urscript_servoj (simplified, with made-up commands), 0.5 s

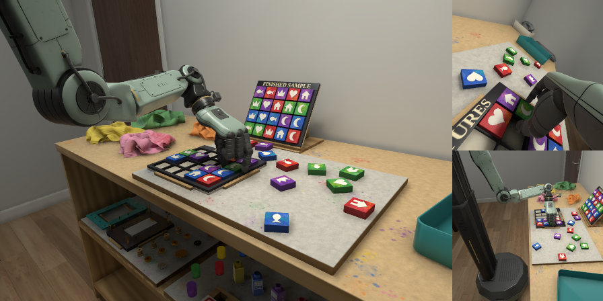R joints -14 9 86 -42 -102 98, 532 -36 47, 1 -9 -100, 1 -100 9, 31, tips 19 21 149, 20 90 150, 8 53 81, -13 50 71. Torso joints 798. Base. Camera -26 -542 348, 68 65 -33, 68 -73 -5
servoj([-0.2437, 0.1538, 1.4923, -0.7311, -1.7796, 1.7031])
rq_move(186)
set_thumb([0.019, 0.021, 0.149])
set_index([0.020, 0.090, 0.150])
set_middle([0.008, 0.053, 0.081])
set_ring([-0.013, 0.050, 0.071])
set_torso([0.798])
set_base([0.000, 0.000, 0.0000])

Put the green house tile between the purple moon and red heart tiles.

servoj([-0.2396, 0.1555, 1.5389, -0.7387, -1.8124, 1.6670])
rq_move(181)
set_thumb([0.020, 0.020, 0.149])
set_index([0.020, 0.092, 0.150])
set_middle([0.008, 0.053, 0.089])
set_ring([-0.013, 0.049, 0.079])
set_base([0.000, 0.000, -0.0001])
